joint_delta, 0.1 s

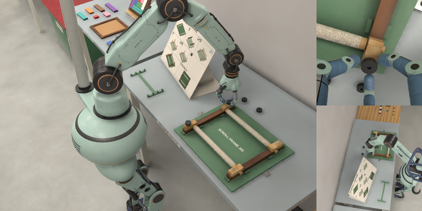R joints 22 38 101 3 37 -101, 470 -192 66, 0 0 -100, 23 97 0, 33, tips 0 -25 147, 21 12 146, -21 12 146. Torso joints 314. Base. Camera -298 -1018 1047, 33 67 -66, 86 -51 -10

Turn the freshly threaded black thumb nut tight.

R500501500499499226494t500504498i495498498m506497498 B500500500
